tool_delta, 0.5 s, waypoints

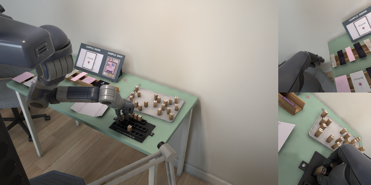R -77 769 895, 0 100 0, 54 0 84, 4, tips 15 33 124, 16 59 126, 7 45 63, -10 43 56, -22 42 50. L -680 480 1219, 0 100 0, -30 0 -95, 96, tips 15 12 123, 21 -106 124, 4 -106 125, -13 -107 122, -28 -104 102. Base. Camera 801, 0 57 82, 100 0 0

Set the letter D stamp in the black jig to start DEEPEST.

R500500500501500499509t500493500i499507500m500500501r500500501l501499501 L500500500 B500500500
